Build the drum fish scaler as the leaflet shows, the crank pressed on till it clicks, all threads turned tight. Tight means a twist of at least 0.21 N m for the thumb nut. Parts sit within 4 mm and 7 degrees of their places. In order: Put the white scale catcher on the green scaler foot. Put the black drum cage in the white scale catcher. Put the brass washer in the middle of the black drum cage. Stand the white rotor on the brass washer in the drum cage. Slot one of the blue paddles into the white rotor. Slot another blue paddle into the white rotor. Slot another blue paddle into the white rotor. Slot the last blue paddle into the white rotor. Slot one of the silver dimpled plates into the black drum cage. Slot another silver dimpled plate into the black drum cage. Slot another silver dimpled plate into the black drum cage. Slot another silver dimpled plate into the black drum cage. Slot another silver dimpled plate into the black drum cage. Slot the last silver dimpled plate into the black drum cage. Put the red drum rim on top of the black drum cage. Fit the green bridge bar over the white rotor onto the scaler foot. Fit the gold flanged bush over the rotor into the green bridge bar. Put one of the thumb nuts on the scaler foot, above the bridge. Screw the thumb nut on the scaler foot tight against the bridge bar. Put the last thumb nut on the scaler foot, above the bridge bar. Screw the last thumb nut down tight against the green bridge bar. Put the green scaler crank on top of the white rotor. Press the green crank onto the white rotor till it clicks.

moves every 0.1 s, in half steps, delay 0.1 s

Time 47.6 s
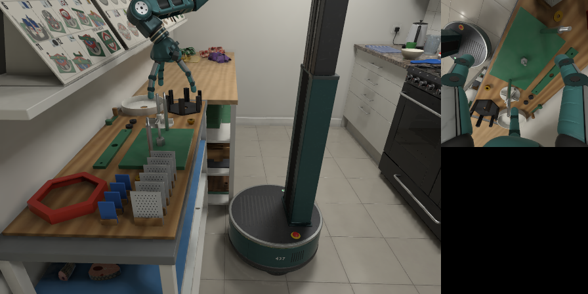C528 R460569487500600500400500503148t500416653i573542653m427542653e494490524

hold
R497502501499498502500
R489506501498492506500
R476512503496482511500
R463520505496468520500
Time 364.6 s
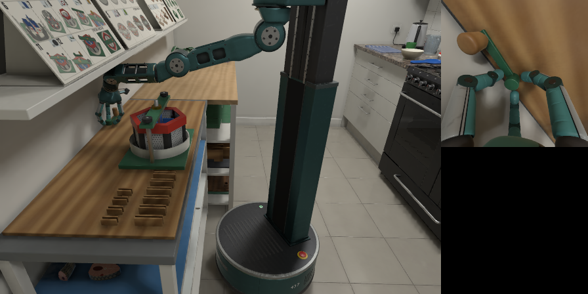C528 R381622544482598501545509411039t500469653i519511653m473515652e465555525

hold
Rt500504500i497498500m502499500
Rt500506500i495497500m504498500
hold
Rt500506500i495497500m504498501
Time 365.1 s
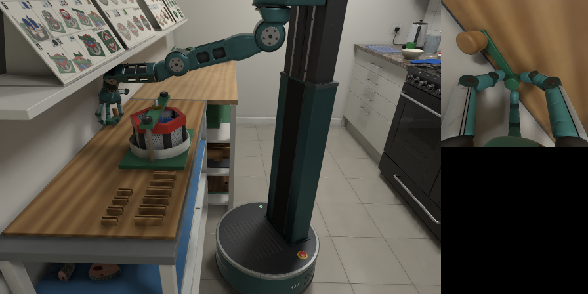C528 R381622544482598501545509411034t500472653i517510653m475515652e465555525

Rt500506499i499500499m504498500
Rt500507499m504498500
Rt500501499i500500499m505497500
Rm502499500
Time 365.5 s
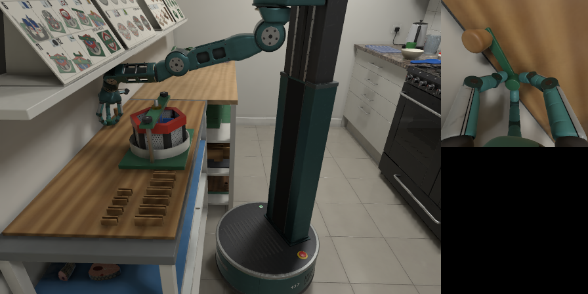C528 R381622544482598501545509411026t500477653i515509653m479512653e465555525

Rt500510495i487492493m512493494
Rt500521490i476486484m523487485
Rt500524488i472484480m527484482
Rt500519492i478487486m522487487
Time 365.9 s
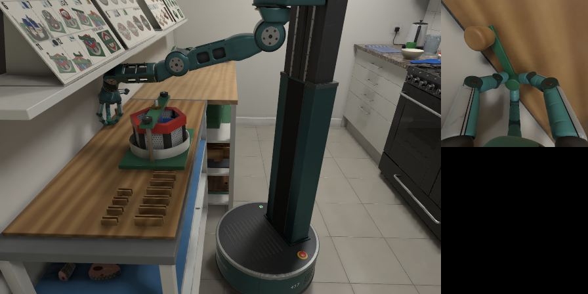C528 R381622544482598501545509411021t500479652i513508651m482511652e465555525

Rt500521490i476486484m524486485
Rt500523488i473485481m527484482
Rt500522488i474485482m526485483
R502498502t500524487i472484480m529483481
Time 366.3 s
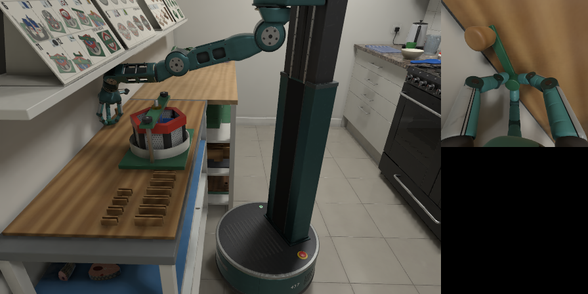C528 R381622544482598501545509411021t500480652i513507651m482511652e465555525

R506490510496500498500t500525486i471483478m530483479
R512480520494498498500t500523488i473485481m527484482
R518478528492496498500t500518491i479488487m521488487
R526484532490494496500
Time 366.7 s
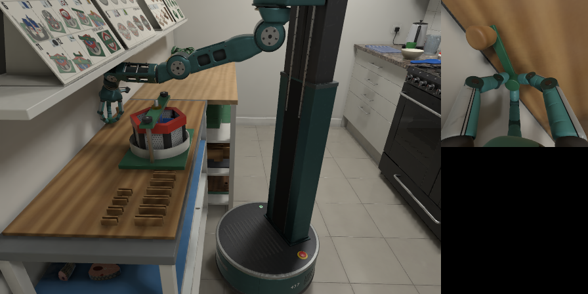C528 R383620546483598498546507411021t500480652i513507651m482511651e466560526

R528486532490494496500t500519490i478488485m523487486
R530490528492494498500t500522488i475486482m526485483
R534494522496494502500t500524487i472484480m528483481
R540494517498496502500t500526485i471484478m530483479
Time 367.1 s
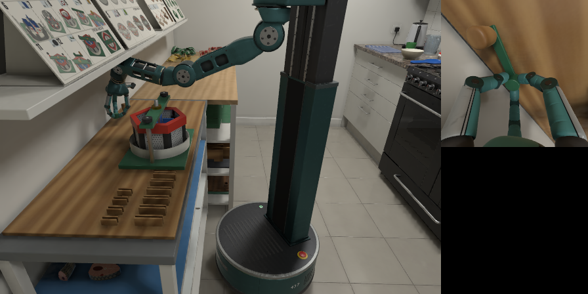C528 R389617552485598491550500413021t500480652i513507651m482511651e471568532

R544496511498496502500i471484478
R548496507498496504500
R554498501500498504500
R560496495502498504500
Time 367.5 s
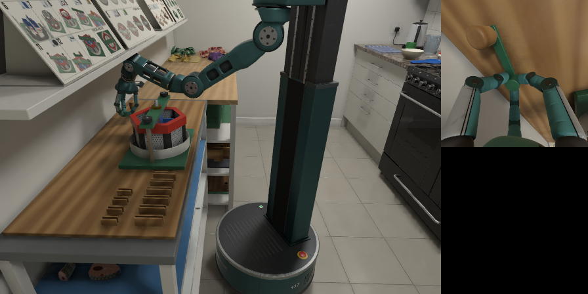C528 R398617555483598489553500415020t500480652i513507651m482511651e479580534

R572496487502500504500
R582498479502500504500
R588500467504502504500
R589502457504502504500i472485479
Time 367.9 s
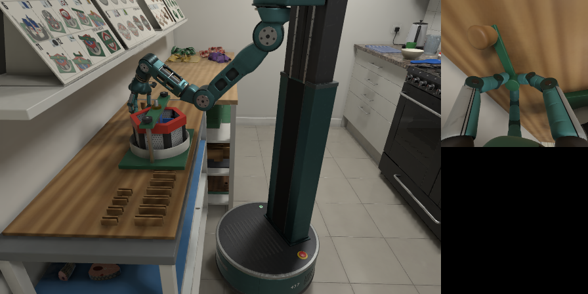C528 R413616553479597490553503415020t500480652i512507651m482511651e491594532

R583504449504504502500
R571506447504504500500
R553506453504502500500
R536504466502502500500i472485479
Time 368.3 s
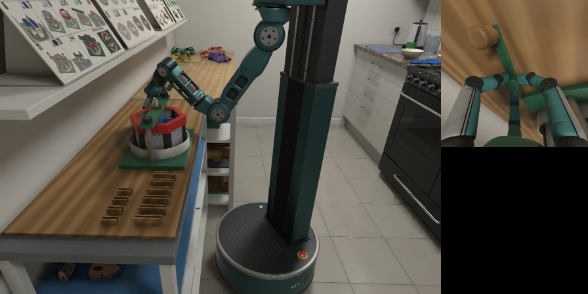C528 R431617543476597494551507414020t500480652i512507651m482511651e504604525

R518502482i472485479
Ri472485479
R500500500i472485479
Ri472486479
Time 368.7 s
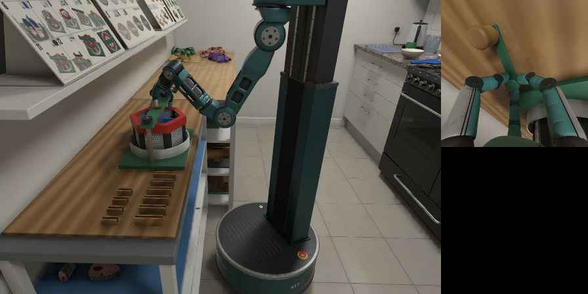C528 R436617538475597495550508414020t500480652i512507651m482511651e508606523

Ri472486479
R500494500i472486480
R500486500i472486480e498488500
R500476500i472486480e500476500
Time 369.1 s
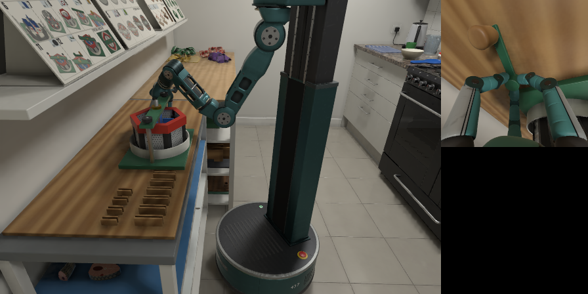C528 R436617538476597495550508414020t500480652i512507651m482511651e508606523

R500468500i472486480m529482480e500466498
R500460500i472486480m529482480e498460500
R500452500i472486480m529482480e496456500
R500446500i472486480m529482480e494454500
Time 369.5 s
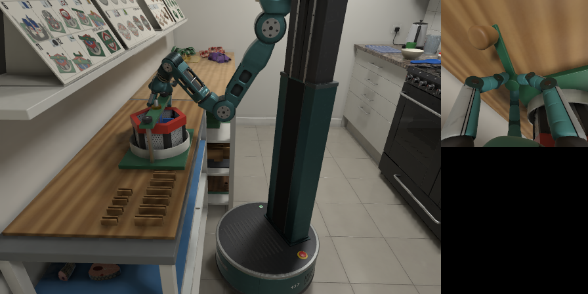C528 R436609538476597495550508414020t500480652i512507651m482511651e508600523

R500450500i472486480m529482480e496456500
R500456500t499526485i472486480m529482480e498458498
R500462500t499526485i472486480m529482480e502460498
R500460500t499526485i472486480m529482480e502460498
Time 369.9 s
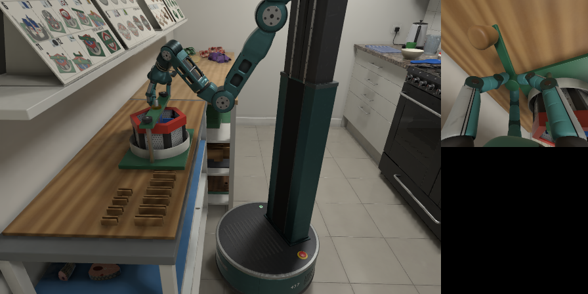C528 R436598538476597495550508414020t500480652i512507651m482511651e507590523

R502458498t499526485i472487480m529482480e500458498
R502456500t499526485i472487480m529482480e498458500
R500458500t499526485i472487480m529482480e500460500
R500460500t499526485i472487480m529482480e500460500
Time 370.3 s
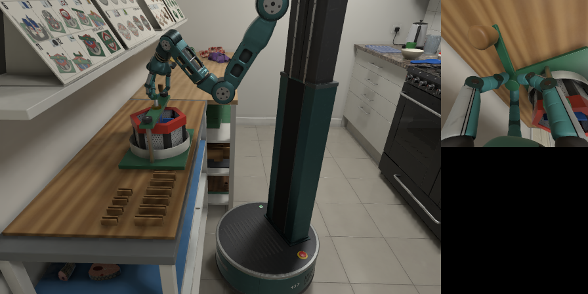C528 R436589538476597495550508414020t500480652i512507651m482511651e507581523

R500462500t499526485i472487481m529482480e502460498
R500460500t499526485i472487481m529482480e500458500
R500456500t499526485i472487481m529481480e498458500
R500458500t499526485i472487481m529481480e500458500
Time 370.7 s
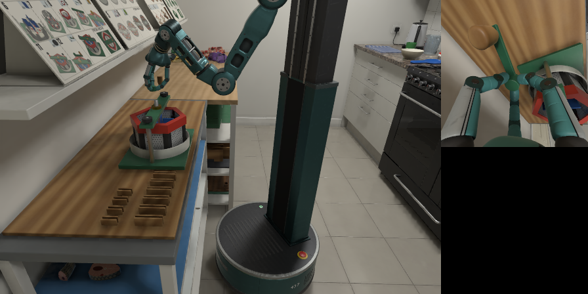C528 R436581538476597495550508414020t500480652i512507651m482511651e507572523

R500460500t499526484i472487480m529481479e502458500
R500460500t499526484i472487480m529481479e502458500
R500456500t499526485i472487481m529481480e498458500
R502458500t499526485i472487481m529481480e498460500
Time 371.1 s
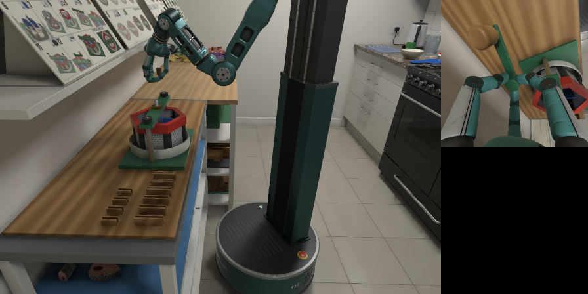C528 R436572538476597495550508414020t500480651i512507651m481511651e507563523

R500460500t499526485i472487481m529481480e500462500
R500462500t499526485i472487481m529481480e502460498
R500456500t499526485i472488481m529481480e500458500
R502458500t499526485i472488481m529481480e500458500
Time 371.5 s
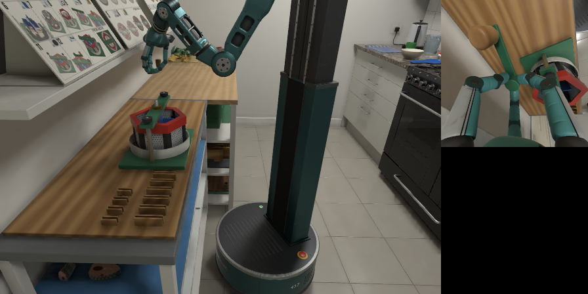C528 R436562538476597495550508414020t500480651i512507651m481511652e507552523

R500462500t499526485i472488481m529481480e502460498
R500472500t499526485i472488481m529481479e508462498
R500480498t499526485i472488481m529481479e506472498
R500490500t499526484i472488481m529481479
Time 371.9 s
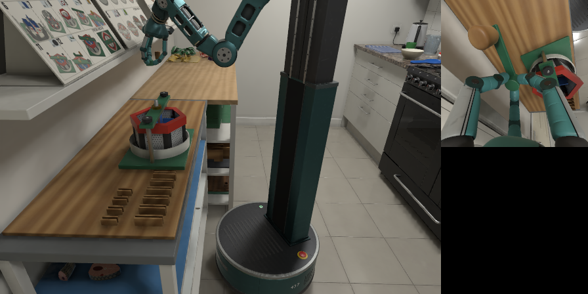C528 R436556538476597495550508414020t500480651i512507651m481511652e508546523

R500496500t499526484i472488481m529481479
R500496500t499526484i472488481m529481479
Rt499526484i472488481m529481479
Rt499526485i472488482m529481480
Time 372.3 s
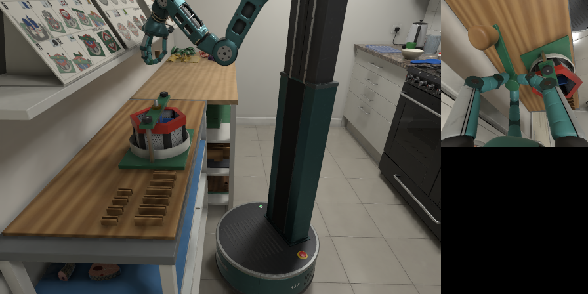C528 R436555538476597495550508414020t500480651i512507651m481511651e508544523

Rt499526485i472488482m529481480
R506500492502500500500t499526485i472488482m529481480
R516504478t499526484i472488481m529481479
R525510458502500500500t499526484i472488481m529481479
R533514442502498500500t499526484i472489481m529481479
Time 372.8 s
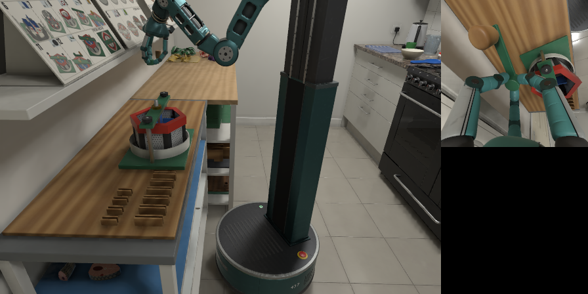C528 R437556536476597496550509414020t500480651i512507651m481511652e509545521

R535518428504496498500t499526484i472489481m529481479
R531524418504494498500t499526485i472489482m529481480
R525528412502492498500t499526485i472489482m529481480
R519530412502490498500t499526485i472489482m529481480
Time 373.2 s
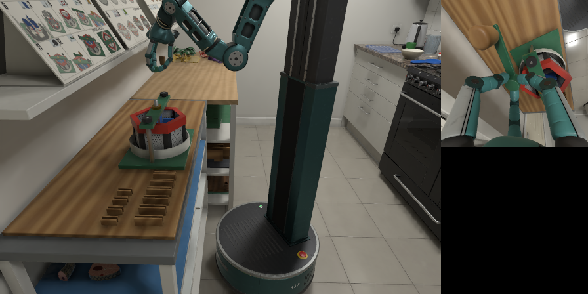C528 R444560521476597498552511415020t500480651i512507651m481511652e517548516

R515530412502490498500t499526484i472489481m529481479
R513530412502492498500t499526484i472489481m529481479
R511528416502494498500t499526485i472489482m529481480
R509526424502496498500t499526485i472489482m529481480
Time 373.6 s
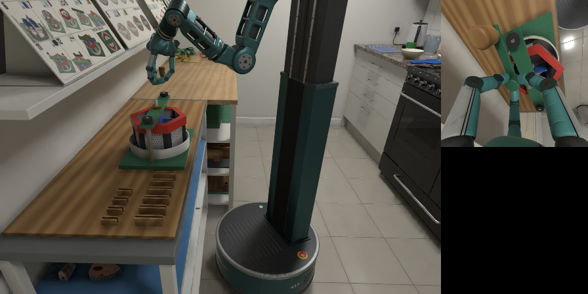C528 R448566502477597498558512419020t500480651i512507651m481511652e521549510

R507522440502496498500t499526485i472489482m529481480
R503518458500498498500t499526485i472489482m529481480
R502510476t499526485i472489482m529481480
Rt499526485i472489482m529481480
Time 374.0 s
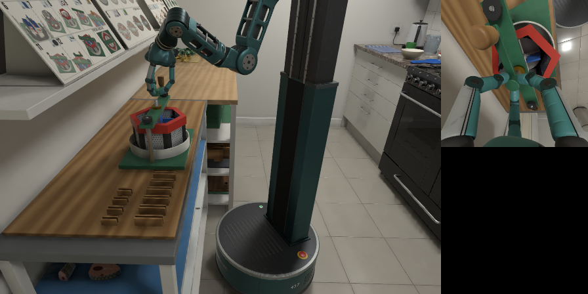C528 R449572489479598499560512421020t500480651i512507651m481511652e522548505

Rt499526485i472489482m529481480
Rt499526484i472490482m529481479
Rt499526484i473490482m529481479
R500500500500498500500t499526484i473490482m529481479
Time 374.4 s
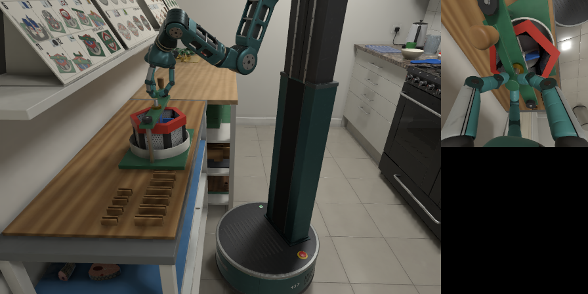C528 R449572488479598498560512421020t500480651i512507651m481511652e522548505

R500502502502496502500t499526485i473490482m529481480
R500502502502494504500t499526484i473490482m529481479
R502500502502492504500t499526484i473490482m529481479
R502502502t499526484i473490482m529481479
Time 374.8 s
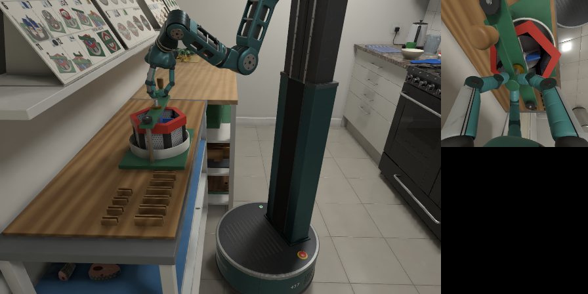C528 R449572488478597499562513422020t500480651i512507651m481511652e523549506

R502506502t499526485i473490483m529481480
R500508500t499526485i473490483m529481480
R500508500t499526485i473490483m529481480
R500508500t499526484i473490482m529481479
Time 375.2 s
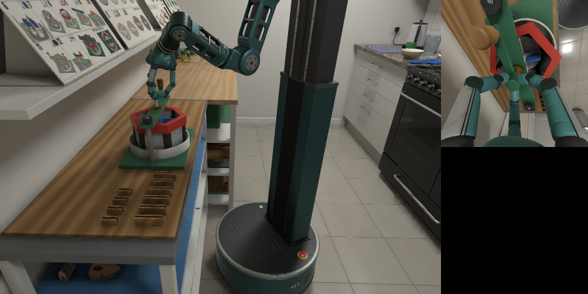C528 R449574488477597498563514424020t500480651i512507651m481511652e524549507

R500510500t499526484i473490482m529481479
R500512500t499526485i473490483m529481480
R500512500t499526485i473491483m529481480
R500510500t499526485i473491483m529481480
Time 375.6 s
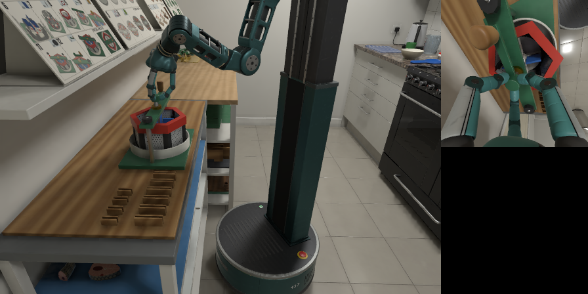C528 R449576488477597498563514424020t500480651i512507651m481511652e525550507

R500508500t499526485i473491483m529481480
R500506500t499526485i473491483m529481480
Rt499526485i473491483m529481480
Rt499526485i473491483m529481480
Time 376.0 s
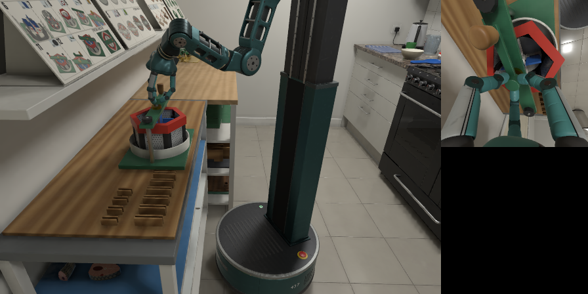C528 R449578488477597498563514424020t500480651i512507651m481511652e526550507

Rt499526485i473491483m529481480
Rt499526484i473491483m529481480
R500504500t499526484i473491483m529481480
R500510500t499526484i473491483m529481480
R500514500t499526484i473491483m528481480
R500518500t499526485i473491484m528481481
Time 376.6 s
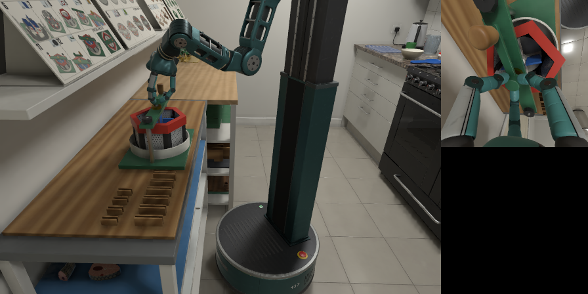C528 R449578488476597498563514424020t500480651i512507651m481511652e526550507

R500522500t499526485i473492484m528481481
R500526500t499526485i473492484m528481481
R500528500t500525487i472484478m530483479
hold
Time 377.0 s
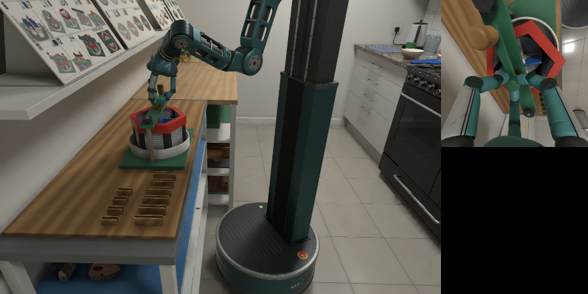C528 R450578488475597498563515424020t500480651i512507650m481511651e526550508

R498520500
R498510500
R498504500
R498498500
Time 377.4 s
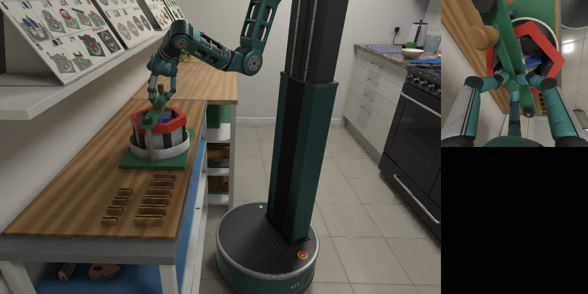C528 R450578488476597498563514424020t500480651i511507650m481511651e526550508

R500494500
R500490500
R500490500
hold
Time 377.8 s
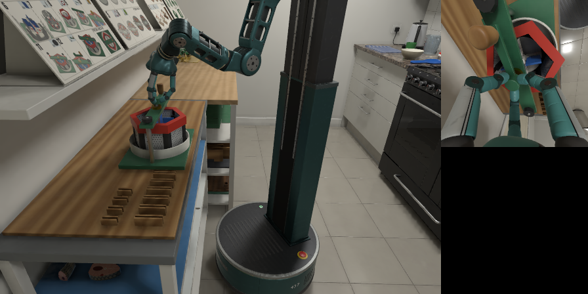C528 R449577488477597499563514424020t500480652i512507651m481511651e526550507

hold
hold
hold
R500500500
R502504502
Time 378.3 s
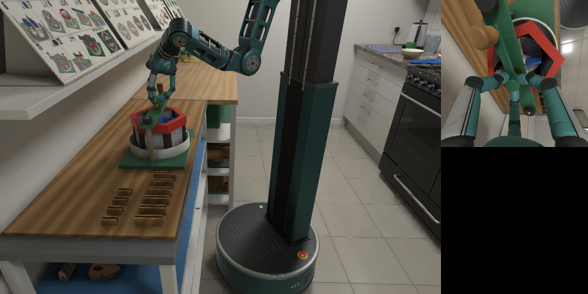C528 R449577488477597499563514424020t500480652i512507651m481511651e525550507

R502504502
hold
hold
hold
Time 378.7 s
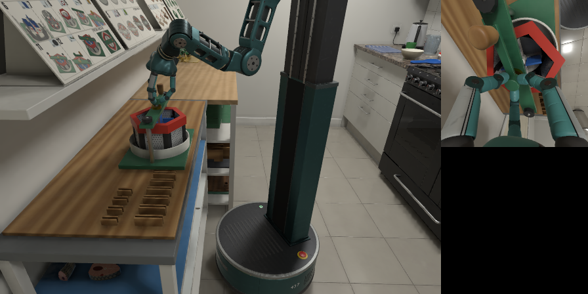C528 R449578488477597498563514424020t500480652i512507651m481511651e526550507

Rt500519490i478487485m524486486
Rt500507497i492495496m509495496
Rt500499500i501500500m499500500
Rt500499500
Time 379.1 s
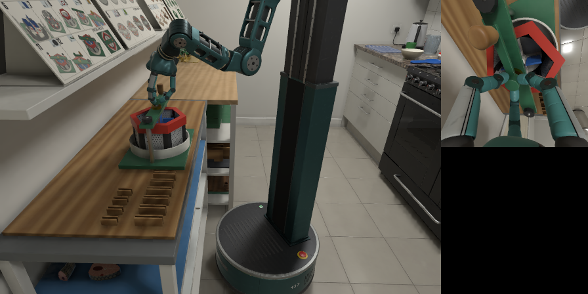C528 R449578488477597498563514424021t500480652i512507651m481511652e526550507

Rt500498500i501501500m499501500
Rt500498500i501501500m499501500
Rt500495500i506504500m496503500
R500498500t500495500i511506500m495503500
R500482500m497502500
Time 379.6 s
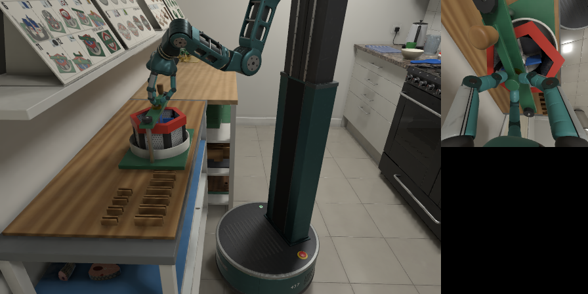C528 R449578488477597499563514424031t500474652i517510651m477513652e526550507

R500464500i506503501m499500500
R500450500
R500440500
R500432500
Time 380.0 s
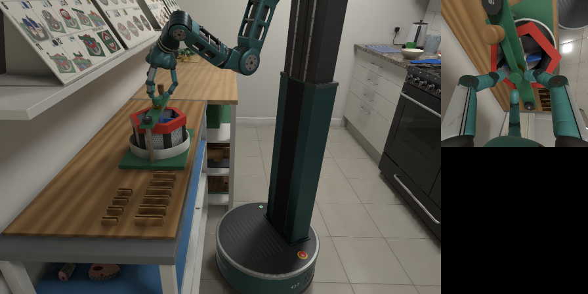C528 R449571488477597499563514424040t500472652i524514652m475514652e523549506

R500430500
R500442500
R500460500
R500478500
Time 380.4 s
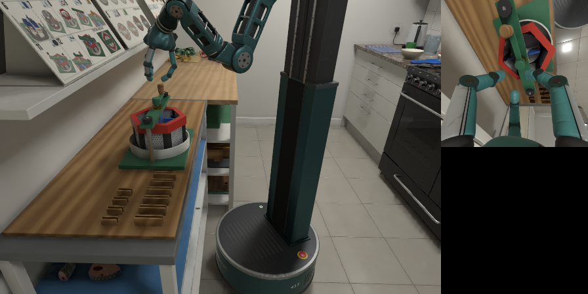C528 R450557488477597498563514424040t500472652i524514652m475514652e517546502

hold
hold
hold
hold
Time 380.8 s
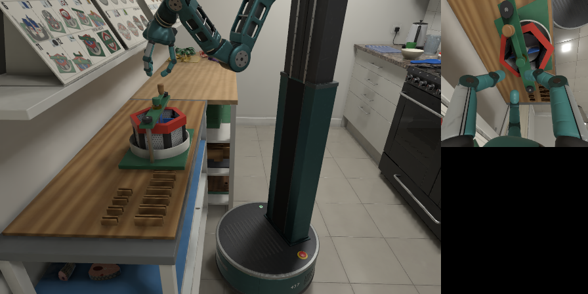C528 R450554488477597499563514424040t500472652i524514652m475514652e515545501

hold
hold
hold
hold
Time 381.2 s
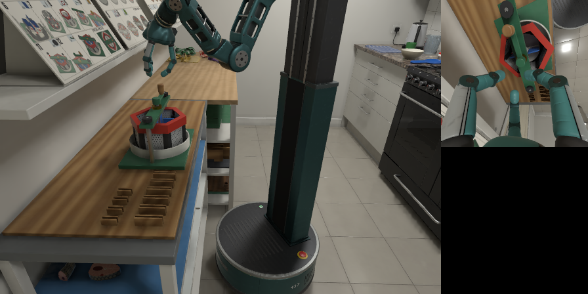C528 R450554488477597499563514424040t500472652i524514652m475514652e515545501

hold
hold
hold
hold
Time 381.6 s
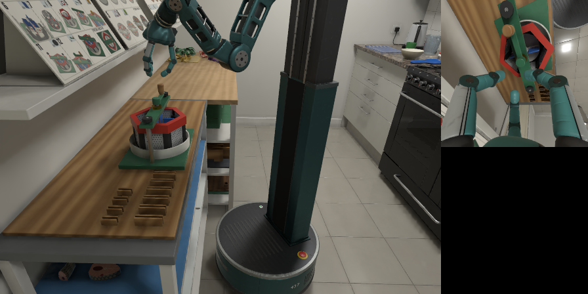C528 R450554488477597499563514424040t500472652i524514652m475514652e515545501

done
